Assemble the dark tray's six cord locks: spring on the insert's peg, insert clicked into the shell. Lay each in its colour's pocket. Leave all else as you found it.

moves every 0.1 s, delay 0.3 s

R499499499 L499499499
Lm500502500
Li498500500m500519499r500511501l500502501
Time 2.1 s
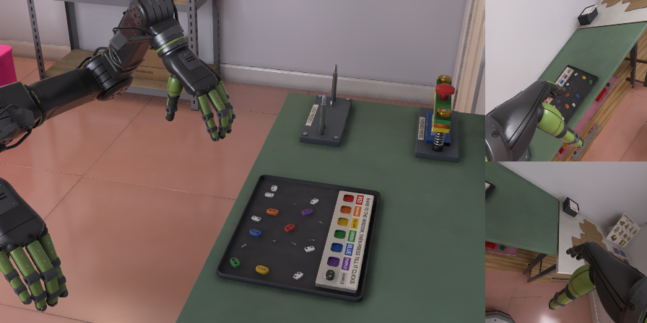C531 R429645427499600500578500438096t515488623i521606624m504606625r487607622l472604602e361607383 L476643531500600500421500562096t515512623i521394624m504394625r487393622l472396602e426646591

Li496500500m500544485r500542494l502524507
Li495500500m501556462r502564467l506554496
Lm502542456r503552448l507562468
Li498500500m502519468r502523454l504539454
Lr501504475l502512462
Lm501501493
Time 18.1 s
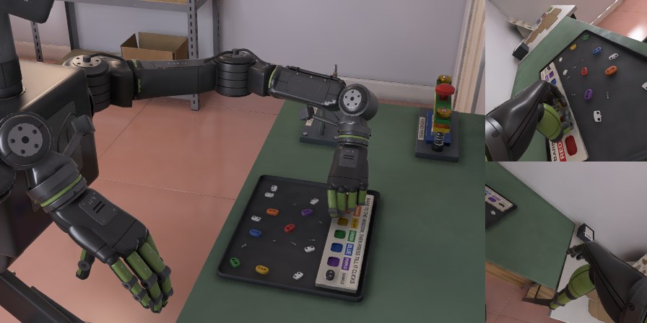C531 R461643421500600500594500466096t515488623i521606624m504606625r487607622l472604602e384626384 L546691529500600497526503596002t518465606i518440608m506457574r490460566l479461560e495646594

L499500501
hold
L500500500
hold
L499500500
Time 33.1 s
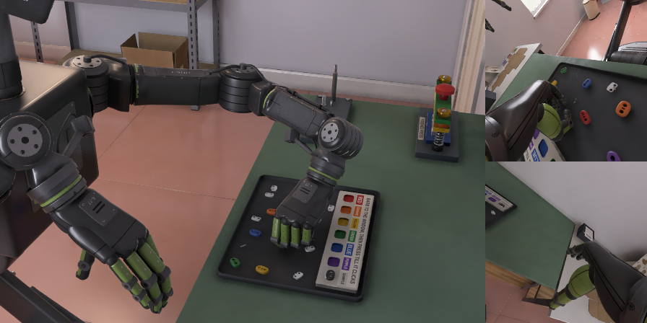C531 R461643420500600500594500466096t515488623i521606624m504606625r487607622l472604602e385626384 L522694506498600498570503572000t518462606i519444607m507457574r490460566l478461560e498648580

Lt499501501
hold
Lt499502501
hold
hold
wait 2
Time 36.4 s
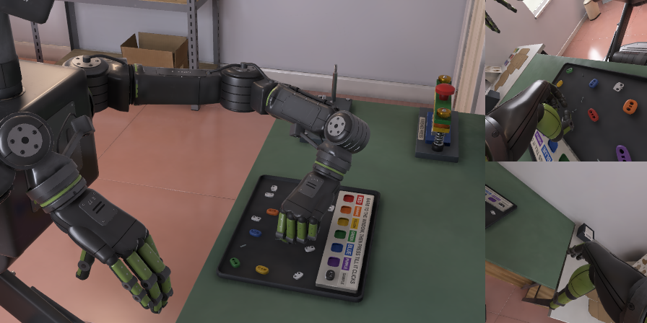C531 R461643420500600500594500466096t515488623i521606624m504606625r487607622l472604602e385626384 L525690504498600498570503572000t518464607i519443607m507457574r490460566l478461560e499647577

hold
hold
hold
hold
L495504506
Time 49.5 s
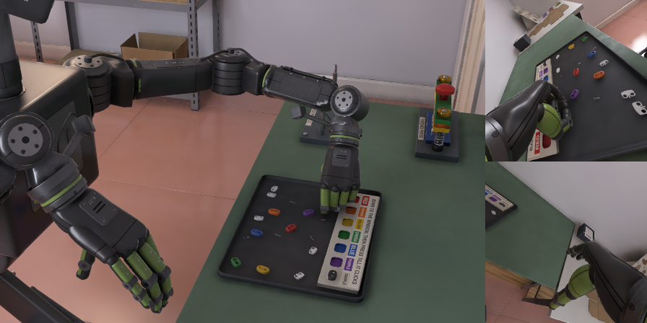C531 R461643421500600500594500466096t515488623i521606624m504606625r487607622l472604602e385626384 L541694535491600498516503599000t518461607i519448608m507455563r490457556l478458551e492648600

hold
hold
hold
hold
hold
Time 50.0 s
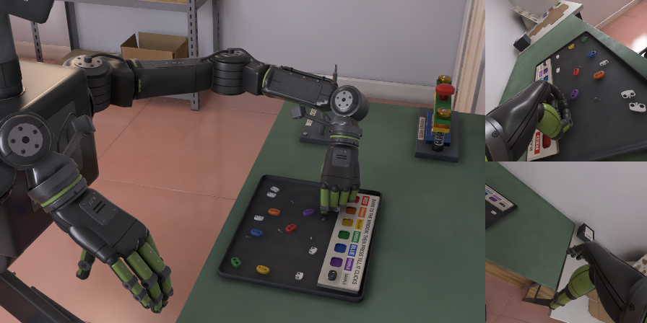C531 R461643421500600500594500466096t515488623i521606624m504606625r487607622l472604602e385626384 L541694535491600498516503599000t518461607i519448608m507455563r490457556l478458551e492648600

hold
Lt501493496l500500499
hold
hold
hold
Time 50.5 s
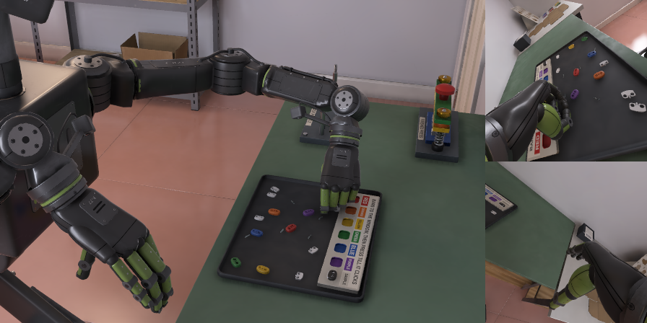C531 R461643421500600500594500466096t515488623i521606624m504606625r487607622l472604602e385626384 L541694535491600498516503599000t518461607i519448608m507455563r490457556l478458551e492648600

hold
hold
hold
hold
hold
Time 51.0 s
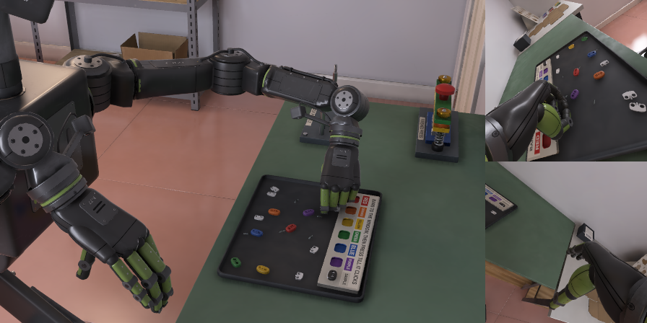C531 R461643421500600500594500466096t515488623i521606624m504606625r487607622l472604602e385626384 L541694535491600498516503599000t518461607i519448608m507455563r490457556l478458551e492648600

hold
hold
hold
hold
hold
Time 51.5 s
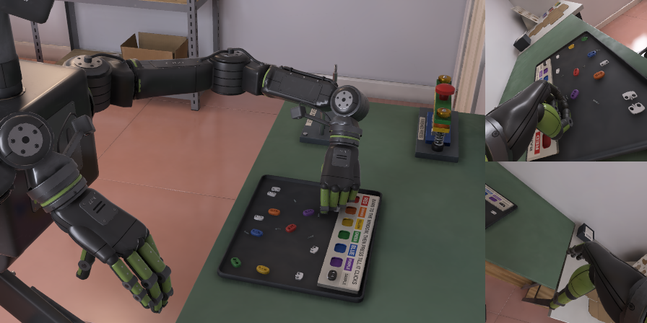C531 R461643421500600500594500466096t515488623i521606624m504606625r487607622l472604602e385626384 L541694535491600498516503599000t518461607i519448608m507455563r490457556l478458551e492648600

hold
Li500503499
hold
hold
hold
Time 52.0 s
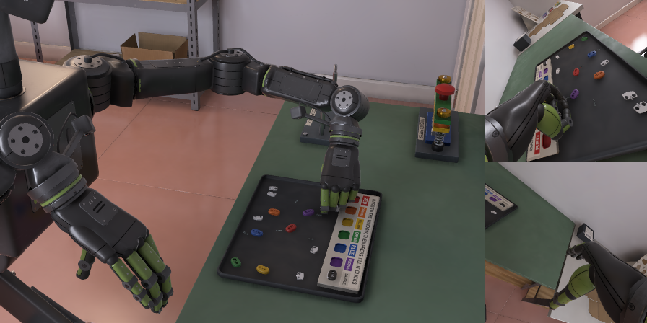C531 R461643421500600500594500466096t515488623i521606624m504606625r487607622l472604602e385626384 L541694535491600498516503599000t518461607i519448608m507455563r490457556l478458551e492648600

hold
hold
hold
hold
hold
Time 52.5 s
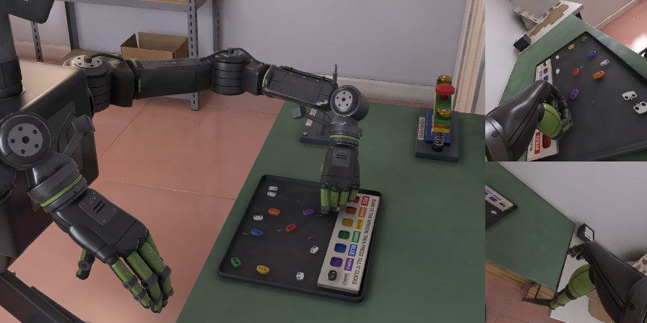C531 R461643421500600500594500466096t515488623i521606624m504606625r487607622l472604602e385626384 L541694535491600498516503599000t518460607i519447609m507455563r490457556l478458551e492648600

hold
hold
hold
hold
hold
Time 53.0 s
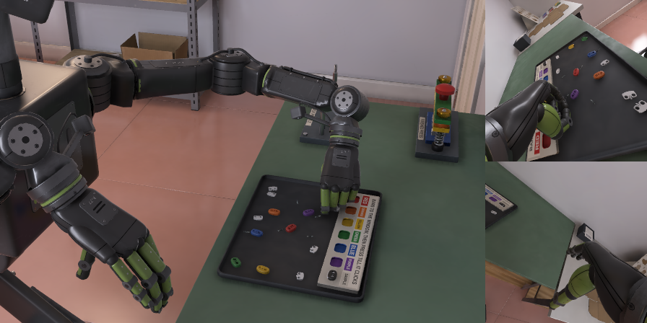C531 R461643421500600500594500466096t515488623i521606624m504606625r487607622l472604602e385626384 L541694535491600498516503599000t518459607i519447609m507455563r490457556l478458551e492648600

hold
hold
hold
Li501505497
hold
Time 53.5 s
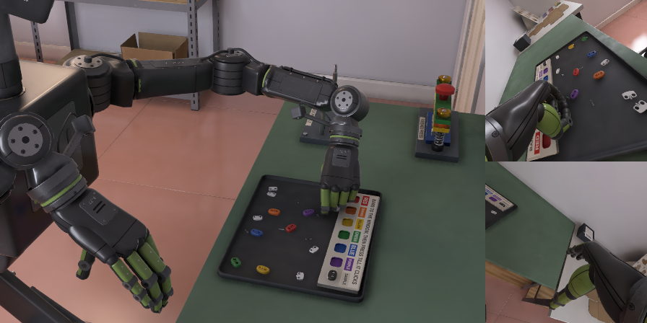C531 R461643421500600500594500466096t515488623i521606624m504606625r487607622l472604602e385626384 L541694535491600498516503599000t518459607i519447609m507455563r490457556l478458551e492648600

hold
hold
hold
hold
hold
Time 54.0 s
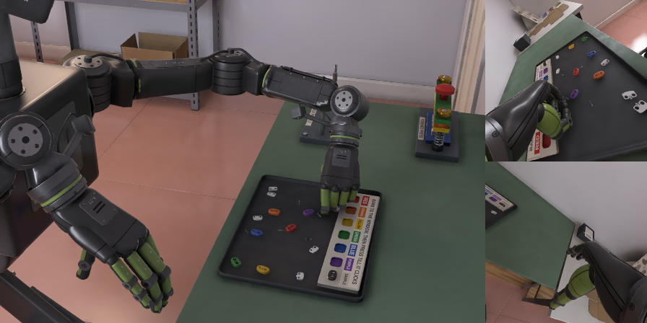C531 R461643421500600500594500466096t515488623i521606624m504606625r487607622l472604602e385626384 L541694535491600498516503599000t518460607i519447609m507455563r490457556l478458551e492648600

hold
hold
hold
hold
hold
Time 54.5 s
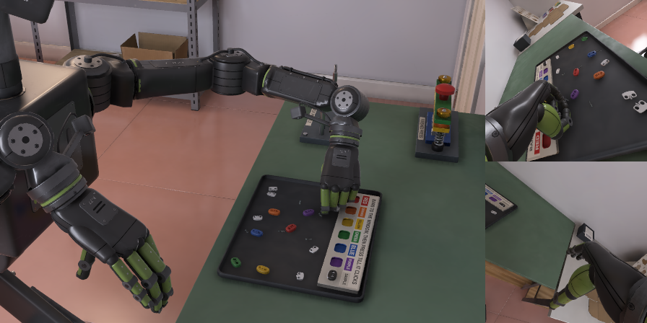C531 R461643421500600500594500466096t515488623i521606624m504606625r487607622l472604602e385626384 L541694535491600498516503599000t518460607i519447609m507455563r490457556l478458551e492648600

hold
hold
hold
hold
hold
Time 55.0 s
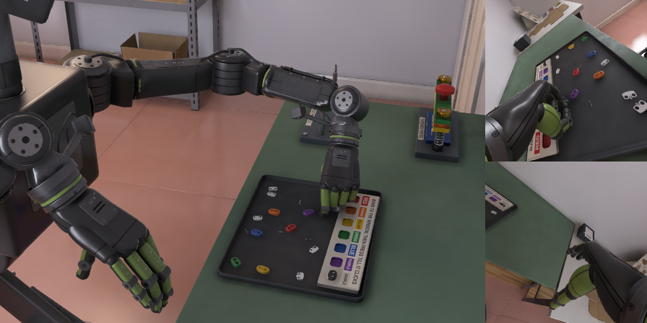C531 R461643421500600500594500466096t515488623i521606624m504606625r487607622l472604602e385626384 L541694535491600498516503599000t518460607i519447609m507455563r490457556l478458551e492648600

hold
hold
hold
hold
hold
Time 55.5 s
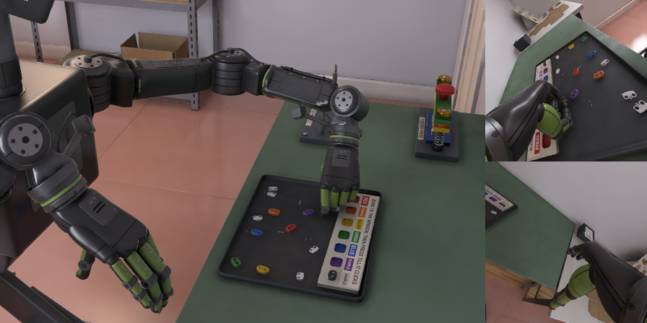C531 R461643421500600500594500466096t515488623i521606624m504606625r487607622l472604602e385626384 L541694535491600498516503599000t518460607i519447609m507455563r490457556l478458551e492648600

hold
hold
hold
hold
hold
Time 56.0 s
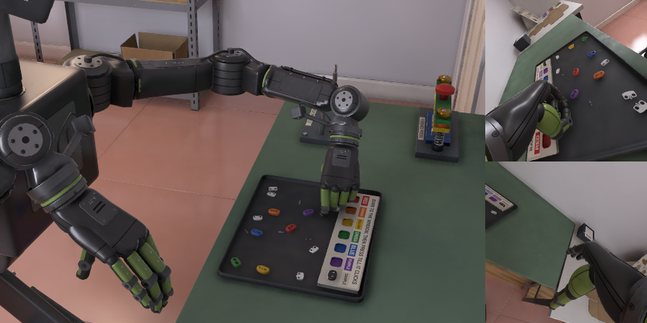C531 R461643421500600500594500466096t515488623i521606624m504606625r487607622l472604602e385626384 L541694535491600498516503599000t518460607i519447609m507455563r490457556l478458551e492648600

hold
hold
hold
hold
hold
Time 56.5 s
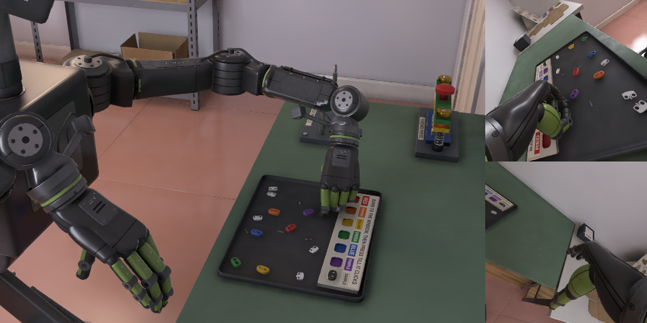C531 R461643421500600500594500466096t515488623i521606624m504606625r487607622l472604602e385626384 L541694535491600498516503599000t518460607i519447609m507455563r490457556l478458551e492648600

hold
hold
hold
hold
hold
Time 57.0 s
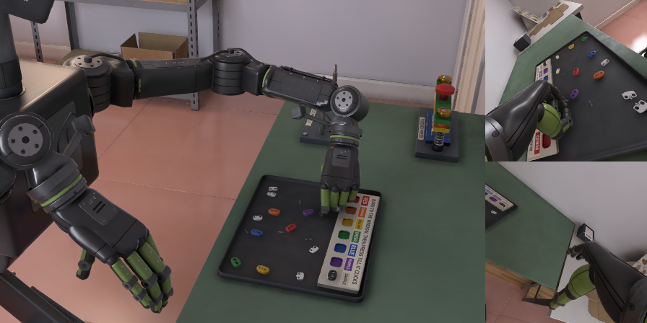C531 R461643421500600500594500466096t515488623i521606624m504606625r487607622l472604602e385626384 L541694535491600498516503599000t518460607i519447609m507455563r490457556l478458551e492648600

hold
hold
hold
hold
hold
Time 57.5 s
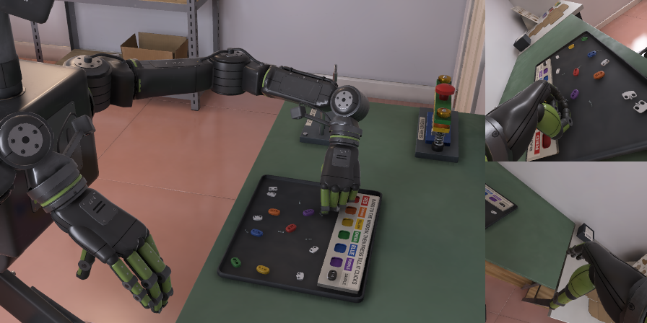C531 R461643421500600500594500466096t515488623i521606624m504606625r487607622l472604602e385626384 L541694535491600498516503599000t518460607i519447609m507455563r490457556l478458551e492648600

hold
hold
hold
hold
hold
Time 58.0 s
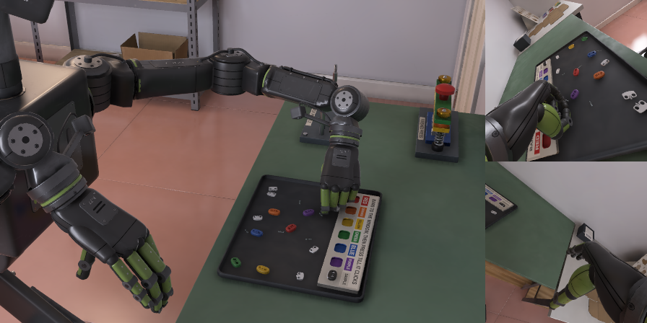C531 R461643421500600500594500466096t515488623i521606624m504606625r487607622l472604602e385626384 L541694535491600498516503599000t518460607i519447609m507455563r490457556l478458551e492648600

hold
hold
hold
L499497500
L499495500t500495497
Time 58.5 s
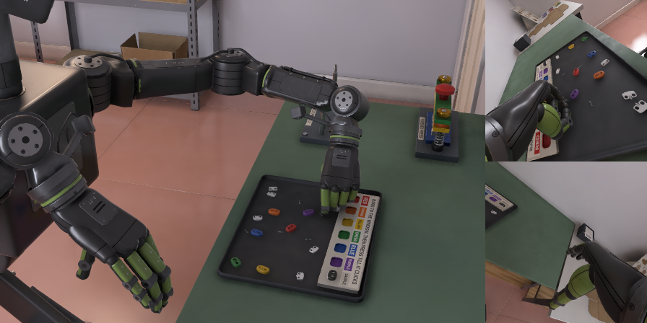C531 R461643421500600500594500466096t515488623i521606624m504606625r487607622l472604602e385626384 L541694535491600498516503599000t518460607i519447609m507455563r490457556l478458551e492648600

L499492500
L502490501
L518492500
L531496499e516493466
L523499499
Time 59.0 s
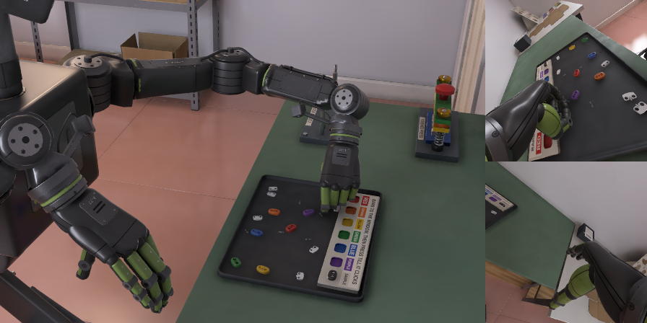C531 R461643421500600500594500466096t515488623i521606624m504606625r487607622l472604602e385626384 L541692535491600498516503599000t518460607i519447609m507455563r490457556l478458551e492647600

L509499500
L500499501
hold
hold
hold
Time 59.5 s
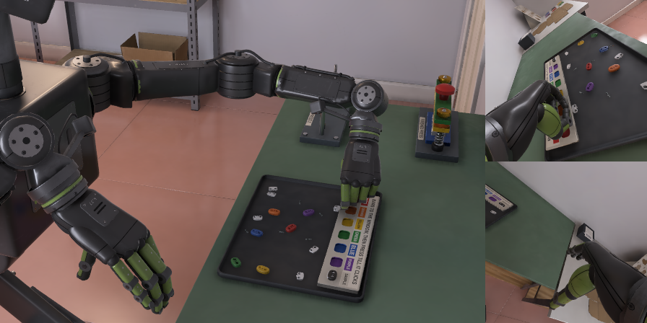C531 R461643420500600500594500466096t515488623i521606624m504606625r487607622l472604602e384626384 L551691534490600498516504599000t518460607i519447609m507455563r490457556l478458551e496645590

hold
hold
hold
hold
hold
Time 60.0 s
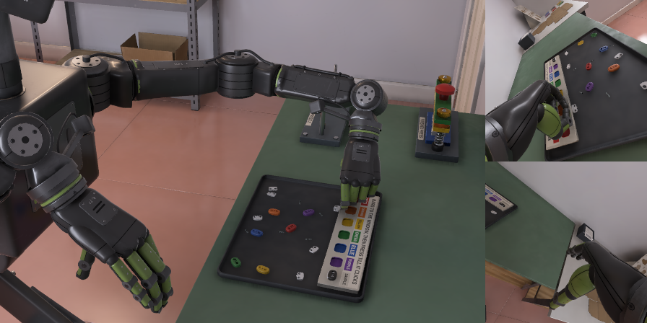C531 R461643421500600500594500466096t515488623i521606624m504606625r487607622l472604602e384626384 L551691534491600498516504599000t518460607i519447609m507455563r490457556l478458551e496645590

hold
hold
hold
L493496505500497499500
L486494511500492498500
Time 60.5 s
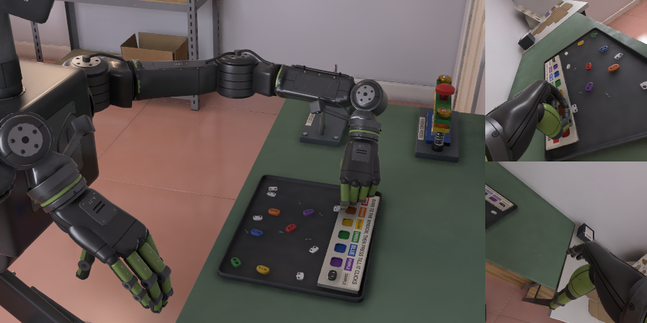C531 R461643421500600500594500466096t515488623i521606624m504606625r487607622l472604602e384626384 L551691534491600498516504599000t518460607i519447609m507455563r490457556l478458551e496645590

L477495520499487496500
L471498524499484494500
L473502521499486495500
L480504513499491497500
L490503505500496499500
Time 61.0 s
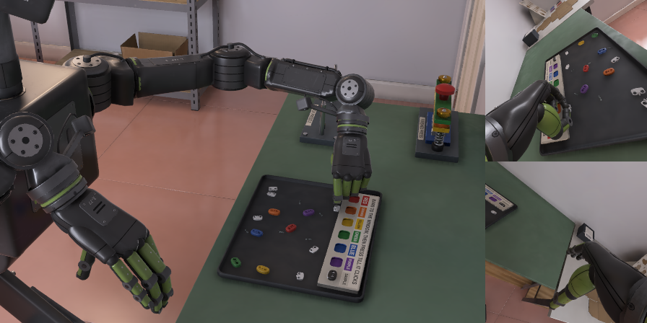C531 R461643421500600500594500466096t515488623i521606624m504606625r487607622l472604602e384626384 L542690542497600497498503600000t518460607i519447609m507455563r490457556l478458551e486645610

hold
hold
hold
L499502500
L500505501
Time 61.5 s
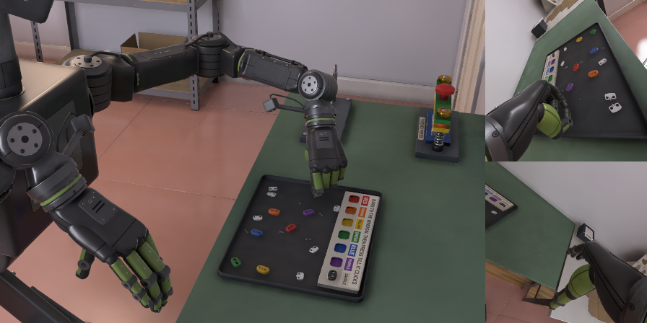C531 R461643421500600500594500466096t515488623i521606624m504606625r487607622l472604602e385626384 L538691545500600497490503599000t518460607i519447609m507455563r490457556l478458551e481645618

L500506501
L500504500500499500500
L499503500
L499502500
hold
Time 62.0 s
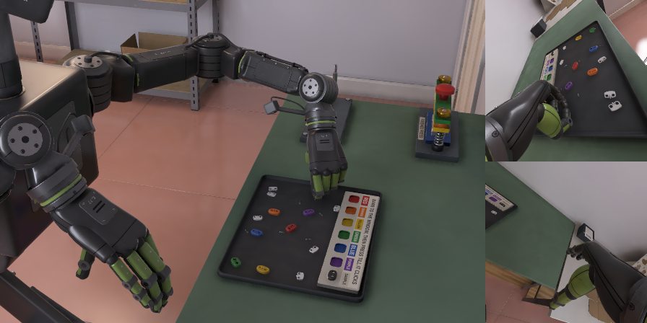C531 R461643421500600500594500466096t515488623i521606624m504606625r487607622l472604602e385626384 L538693545500600497490503599000t518460607i519447609m507455563r490457556l478458551e481645618

hold
hold
Lt499495497i501506496
hold
Lt500497498i501504497
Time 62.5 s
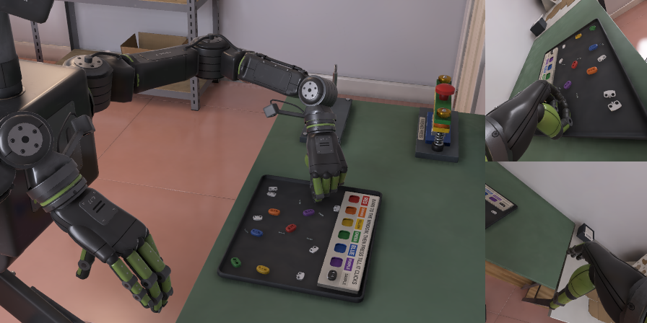C531 R461643421500600500594500466096t515488623i521606624m504606625r487607622l472604602e385626384 L538694545500600497489503599000t518460607i519447609m507455563r490457556l478458551e481646618

Lt500499500i500501500
Lt501502500i500498500
Lt500504500i499496500
Lt500507500i499493500m500500501r500500501l500500501
Lt500504500m500501505r500502504l501502504
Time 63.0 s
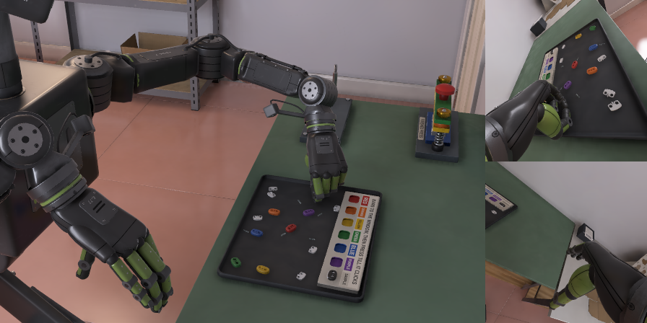C531 R461643421500600500594500466096t515488623i521606624m504606625r487607622l472604602e385626384 L538694545500600497489503599000t517460607i519447609m507455563r490457556l478458551e481646618

Lm500501506r500501504l500501503
Li500499499m500500506r500502506l500501504
Li500500499m499500506r500501505
Lm499500502r500500504l501502504
Lm500500502r500500502
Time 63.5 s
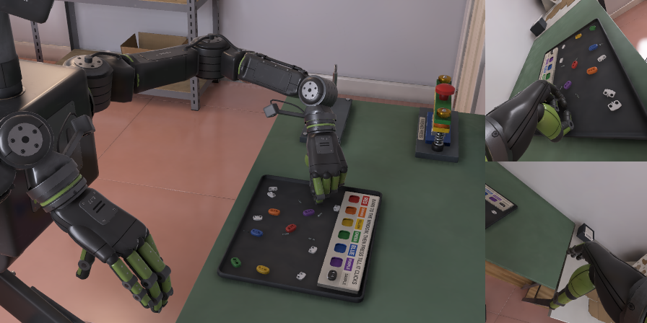C531 R461643421500600500594500466096t515488623i521606624m504606625r487607622l472604602e385626384 L538694545500600497489503599002t518465607i518440609m507456568r490459560l478459554e481646618

Lm500500502r500500502l501501503
hold
Lm500500502
Lr500500501
Lm500500501
